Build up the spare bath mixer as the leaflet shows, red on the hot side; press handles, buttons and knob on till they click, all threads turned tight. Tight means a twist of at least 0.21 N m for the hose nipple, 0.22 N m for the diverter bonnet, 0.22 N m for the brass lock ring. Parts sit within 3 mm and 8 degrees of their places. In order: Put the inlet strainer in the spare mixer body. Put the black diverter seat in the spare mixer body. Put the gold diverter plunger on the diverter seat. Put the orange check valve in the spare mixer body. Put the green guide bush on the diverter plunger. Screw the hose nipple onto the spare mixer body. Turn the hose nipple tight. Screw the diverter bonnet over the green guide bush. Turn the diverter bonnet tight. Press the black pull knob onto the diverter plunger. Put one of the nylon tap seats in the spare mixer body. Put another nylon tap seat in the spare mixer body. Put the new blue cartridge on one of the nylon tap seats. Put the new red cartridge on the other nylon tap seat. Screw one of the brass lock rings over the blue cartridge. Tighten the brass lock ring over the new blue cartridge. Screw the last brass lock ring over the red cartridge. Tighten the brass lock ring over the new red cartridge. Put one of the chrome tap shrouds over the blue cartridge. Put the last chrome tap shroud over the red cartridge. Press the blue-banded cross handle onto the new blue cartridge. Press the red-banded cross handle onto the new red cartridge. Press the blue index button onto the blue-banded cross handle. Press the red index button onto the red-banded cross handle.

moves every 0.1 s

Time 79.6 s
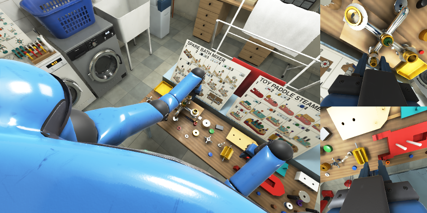C562 R614687275500600500571500429028e556651225 L552694373500600500404500529039e499626314

L500500499500444500500
L500499500500444500500
L500500500500443500500
L500500500500443500500
L499500500501443500500
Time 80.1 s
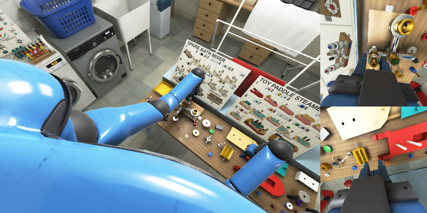C562 R614687275500600500571500429028e556651225 L552694373500600500438500421039e499626314

L499499500501443500500
L500500499500443500500
L500499500500443500500
L500499500500443500500
L500500500500443500500
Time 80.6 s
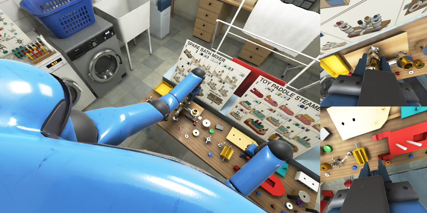C562 R614687275500600500571500429028e556651225 L552694373499600500542501409039e499626314

L500500500500444500500
L500500500500444500500
L500500499500443500500
L500500499500443500500
L500499500500443500500
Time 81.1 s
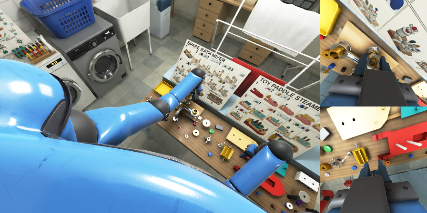C562 R614687275500600500571500429028e556651225 L552694373499600499599501484039e499625314

L500499500500443500500
L500500500500443500500
L500500500500443500500
L500499500501443500500
L500499500501457500500
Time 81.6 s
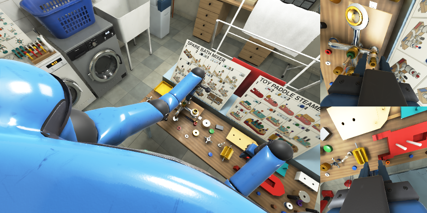C562 R614687275500600500571500429028e556651225 L552694373500600500553500585039e499625314

L500500499500480500500
hold
hold
L499500500500500500480
hold
L500500500
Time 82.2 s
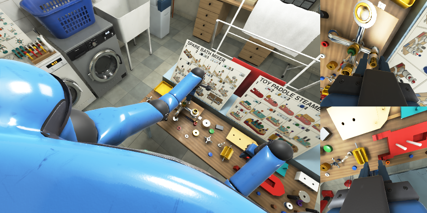C562 R614687275500600500571500429028e556651225 L552694373500600499544501590031e499626314

hold
hold
hold
L500500500500504500500
L500500500500522500500
L500500500500542500500
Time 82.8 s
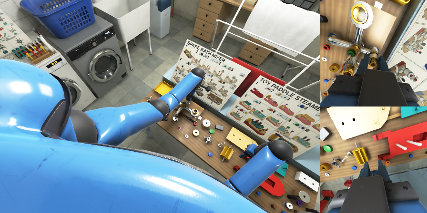C562 R614687275500600500571500429028e556651225 L552694373500600499557501582030e499626314

L500500500500550499500
L500500500500551499500
L500500500500552500500
L500500500500552500500
L500500500500552499500
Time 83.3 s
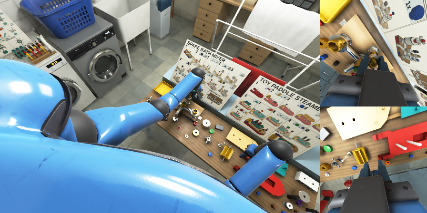C562 R614687275500600500571500429028e556651225 L552694373500600499600500499030e499626314

L500500500500551499500
L500500500500551499500
L500500500500552500500
L500500500500552500500
L500500500499552499500
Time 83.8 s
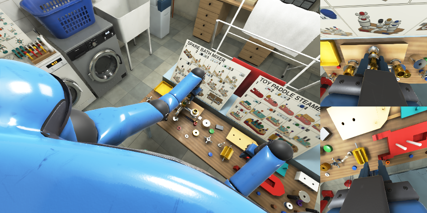C562 R614687275500600500571500429028e556651225 L552694373499600500554500416030e499626314

L500500500499552499500
L500500500500552500500
L500500500500551500500
L500500500500551499500
L500500500500552499500
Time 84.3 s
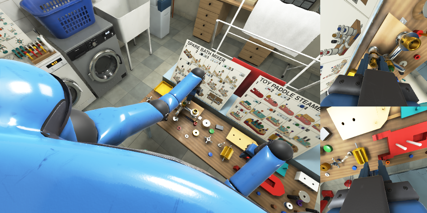C562 R614687275500600500571500429028e556651225 L552694373500600500468500405030e499626314

L500500500500551500500
L500500500500544500500
L500500500500538500500
L500500500500536500500
L500500500500533500500
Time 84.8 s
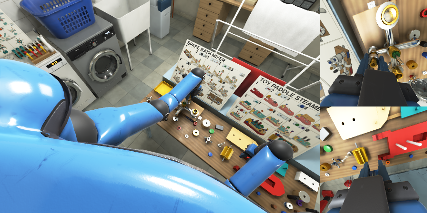C562 R614687275500600500571500429028e556651225 L552694373500600500405500467030e499626314

L500500500500520500500
L500500500500508500500
hold
hold
R500500500500500500523 L500500500500501500512
hold
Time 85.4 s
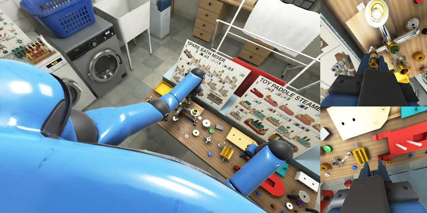C562 R614687275500600500571500429028e556651225 L552694373500600500401500484030e499626314

hold
hold
hold
hold
R499499501 L500497499
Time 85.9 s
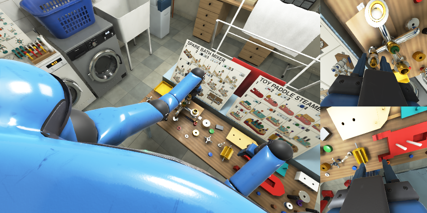C562 R614687275500600500571500429051e556651225 L552694373500600500401500485042e499626314

R492500506500498500500 L500488499
R482501513500496500500 L498479500
R472501522500493500500 L491473501500496500500
R464502528500491500500 L482473501500491500500
R459502531501490500500 L467481502499484500500
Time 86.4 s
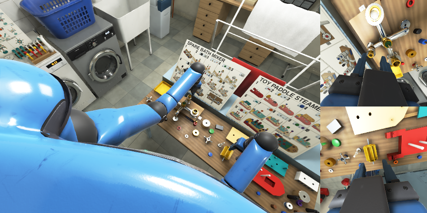C562 R604687282500600499576499435051e555651223 L549685374500600500402500480042e496629313

R458502532501490500500 L453490503499478500500
R459502533500490500500 L446497503500475500500
R459502533500490501500 L444502503500474500500
R459502532500490501500 L444506503499474501500
R459502533501490501500 L445507503499474501500
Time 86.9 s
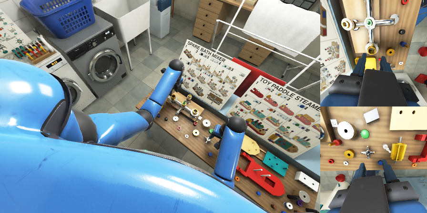C562 R581688300501600499587499451051e558651228 L523681375501600500419501441042e480638307

R459503533501490501500 L445507503500474500500
R460502532500490501500 L446507503500474500500
R459502533500490501500 L446506503500474501500
R459502533501490501500 L448506503500475501500
R459502533501489501500 L459505502500480501500
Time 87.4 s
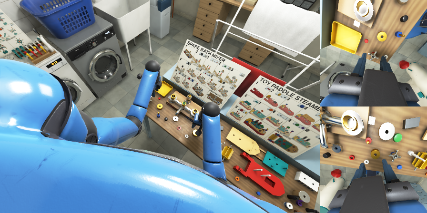C562 R556690319500600499596499470051e557650242 L490685377501600500462500407042e467644302

R459503533500489500500 L472504501500487501500
R459504533500490500500 L486502501500494500500
R461504532501491501500
R465504529501491501500
R470507525500492501500
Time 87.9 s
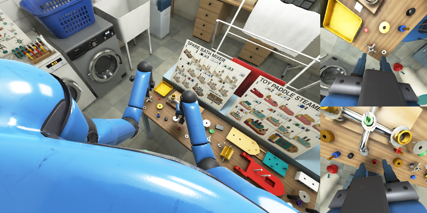C562 R534693336501600500599499489051e550644259 L482687377501600500474500403042e465644300

R481517515500495501500
R492526506 L500499500
R498527502
R500521501501500500500
R501512500
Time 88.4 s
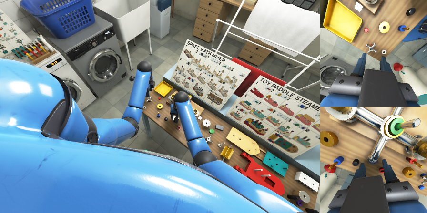C562 R529704341500600500600500493051e548642263 L482686377501600500474500404042e465644301

hold
hold
hold
R499504501500505500500
R498510502500509500500
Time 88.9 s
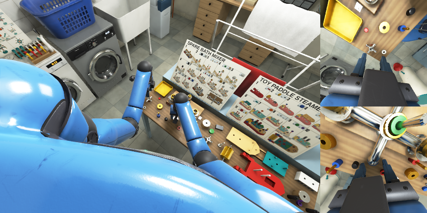C562 R529706341500600500600500490051e548642264 L482686377501600500474500404042e465644301

R499515502500506500500
R500518501500502500500
R500517500500501500500
R500513499
R500506499
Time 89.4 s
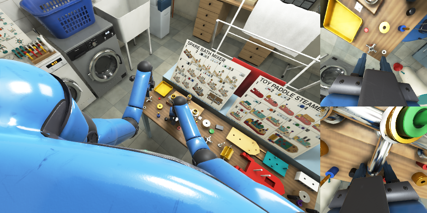C562 R529715341500600499599500484051e547641265 L482686377501600500474500404042e465644301

R500501500
hold
hold
R500500500500500500475
hold
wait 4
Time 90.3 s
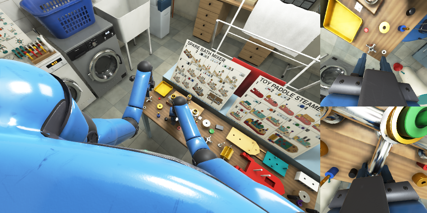C562 R529715342500600500599500484037e547641265 L482686377501600500474500404042e465644301

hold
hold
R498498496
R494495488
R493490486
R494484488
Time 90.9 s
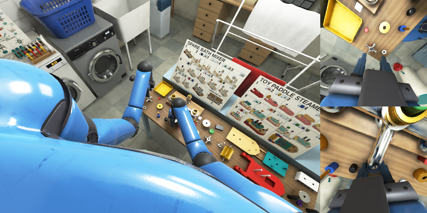C562 R527713338500600500599500484037e547643261 L482686377501600500474500404042e465644300

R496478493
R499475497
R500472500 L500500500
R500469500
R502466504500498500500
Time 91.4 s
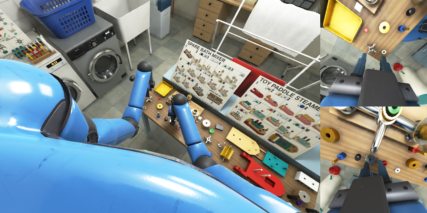C562 R526699336500600500599500484026e547644259 L482686377501600500474500404042e465644301

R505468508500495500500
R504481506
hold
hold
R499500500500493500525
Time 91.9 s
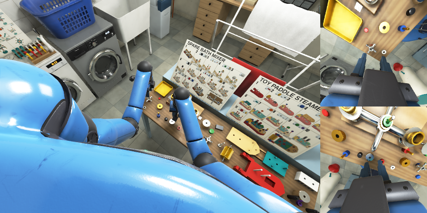C562 R527690338500600500599500489026e547643262 L482686377501600500474500404042e465644300

R498501499500484500500
R498503498500476500500
R497504498500469500500
R497504499500466500500
R497504499500465500500
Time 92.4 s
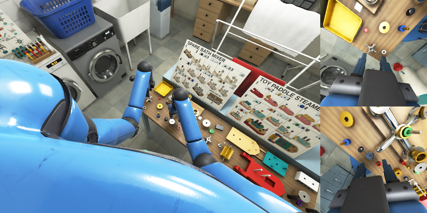C562 R526692338500600500593500536051e547643261 L482686377501600500474500404042e465644301

R497504498500465500500
R497504498500464500500
R496504498500464500500
R496504498500465500500
R497504498500465500500
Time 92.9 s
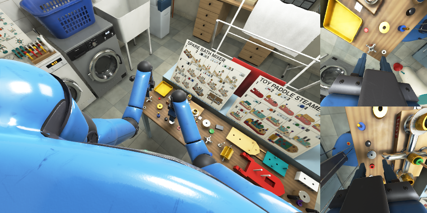C562 R524694337500600500549500587051e547643260 L482686377501600500474500404042e465644301

R497504499500465500500
R496504499500465500500
R497503499500467500500
R498503498500474500500
R498502499500483500500
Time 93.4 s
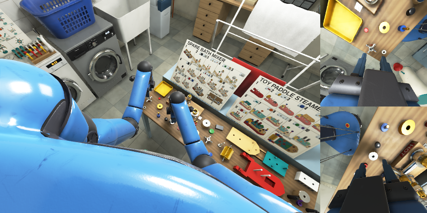C562 R522696336500600500489500599051e546644260 L482686377501600500474500404042e465644301

R499501500500491500500
hold
hold
R501507499500496500500
R501515499500491500500
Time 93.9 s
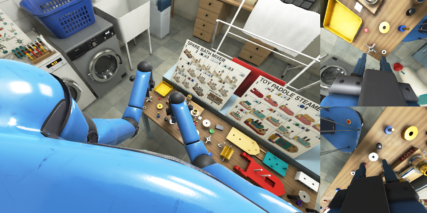C562 R522697336500600500480500598051e546644260 L482686377501600500474500404042e465644301

R501521500500493500500
R500523500
R500524500
R500524500
R500521500
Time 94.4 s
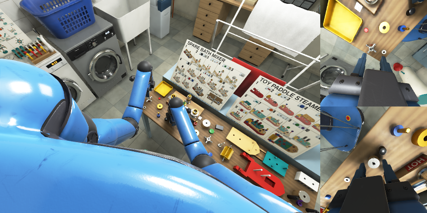C562 R522711336500600500473500596051e546643260 L482686377501600500474500404042e465644301

R500516499
R500508499
R500502500
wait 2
R500500500500500500475
hold
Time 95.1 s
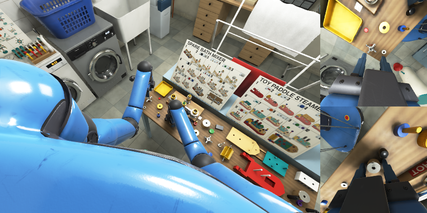C562 R522715336500600500473500596051e546643261 L482686377501600500474500404042e465644301

hold
hold
hold
hold
R500494499
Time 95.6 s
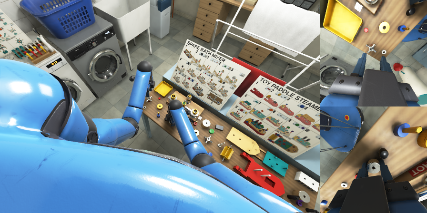C562 R522715336500600500473500596037e546643261 L482686377501600500474500404042e465644301

R500484499
R500474500
R500466500500499500500
R500463500
R501465501
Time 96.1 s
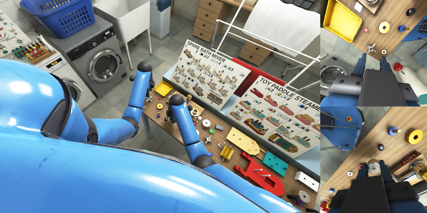C562 R522699336500600500472500596037e546644259 L482686377501600500474500404042e465644301

R505467508500494500500
R513469517499486500500
R520470525499480500500
R523469530500476500500
R525472533500473500500
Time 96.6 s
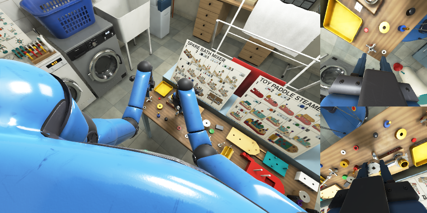C562 R531682348499600500441500581037e547639269 L482686377501600500474500404042e465644300

R528480534500471499500
R525490531500474499500
R518499523501481500500
R511503513501488500500
R504502505
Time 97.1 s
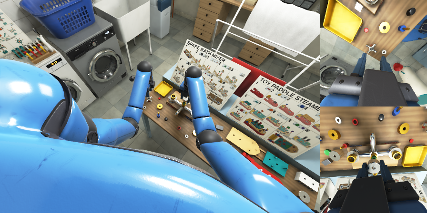C562 R542679361500600500416500554037e550631282 L482686377501600500474500404042e465644300

hold
hold
hold
R500500500
R501501501
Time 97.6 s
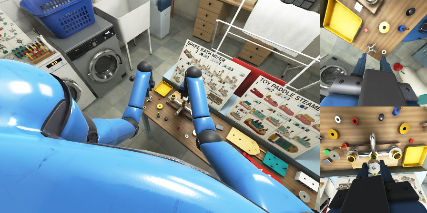C562 R542679361500600500416500555037e550631282 L482686377501600500474500404042e465644301

R501504502
R501506501
R500506500
R500510500
R500517500
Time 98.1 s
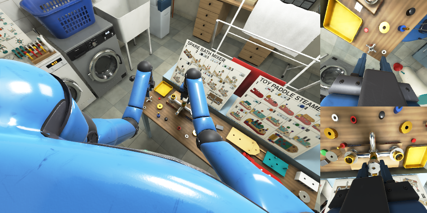C562 R542683362500600500416500555037e551631282 L482686377501600500474500404042e465644301

R500520500
R500521500
R500517499
R500510499
R500504500
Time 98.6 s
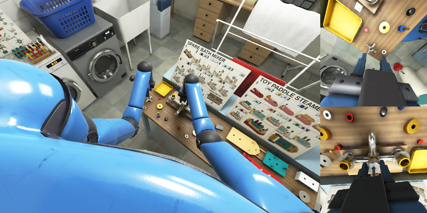C562 R542693362500600500416500555037e551631282 L482686377501600500474500404042e465644301

R500501500
hold
hold
R500501500500523500500
R500501500500546500500
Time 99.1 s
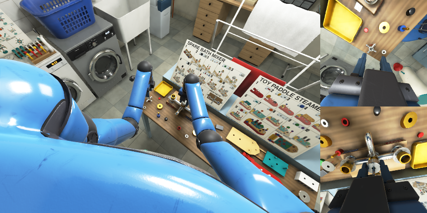C562 R542693362500600500432500573037e551631282 L482686377501600500474500404042e465644301

R500501500500554500500
R500501500500554500500
R500501500501555500500
R500501500501555500500
R500501501500555500500
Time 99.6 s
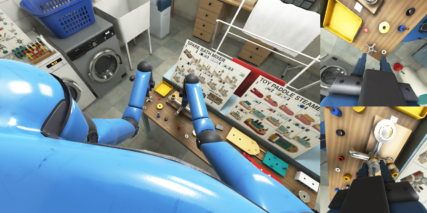C562 R542693362500600500518500598037e551631282 L482686377501600500474500404042e465644301

R500501501500555500500
R500501501501555499500
R500501501501555499500
R500501501501555500500
R500501501501555500500
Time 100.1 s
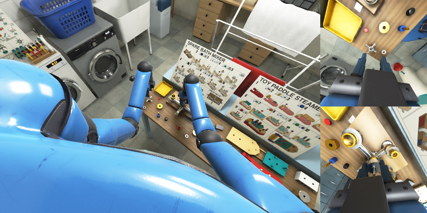C562 R542693362500600500597500524037e551631282 L482686377501600500474500404042e465644301

R501501501501555499500
R501501501500554499500
R501501501500554499500
R501501501501555499500
R501501501500555499500
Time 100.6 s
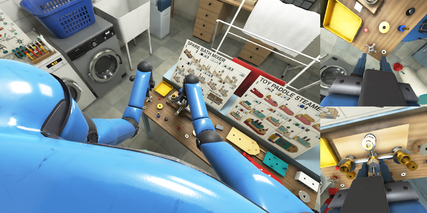C562 R542693362500600500577500437037e551631282 L482686377501600500474500404042e465644301

R501501501500555499500
R501501501500555499500
R501501501500555500500
R502501501500555500500
R502501501500555499500
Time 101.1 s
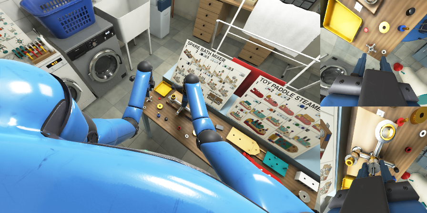C562 R542693362500600500474500403037e551631282 L482686377501600500474500404042e465644301

R501501500500555499500
R501501500500555500500
R501501500500555500500
R501501500500551499500
R501501500500532499500
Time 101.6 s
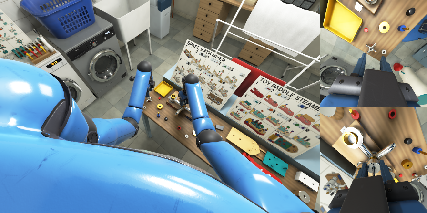C562 R542693362500600500405499467037e551631283 L482686377501600500474500404042e465644301

hold
hold
hold
R500500500500500500500
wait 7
R500500500500500500510
R500500500500500500508
hold
